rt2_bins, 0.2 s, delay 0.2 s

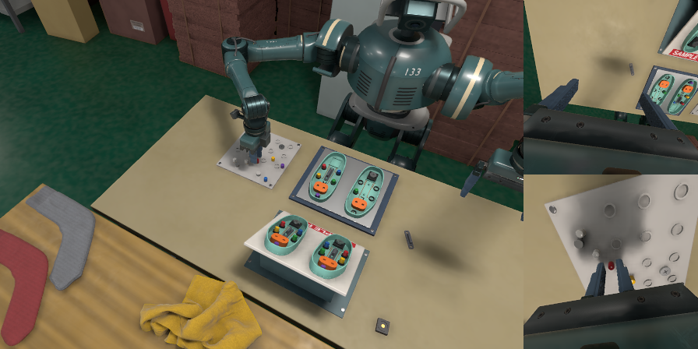R 437 -277 33, -1 0 -100, -100 -3 1, 20. L 471 342 271, -1 -1 -100, 0 -100 1, 110. Base. Camera 1094 148 897, -54 -33 -77, -52 86 -1

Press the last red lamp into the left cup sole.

0 128 128 128 128 128 128 209 128 128 128 128 128 128 0 128 128 128
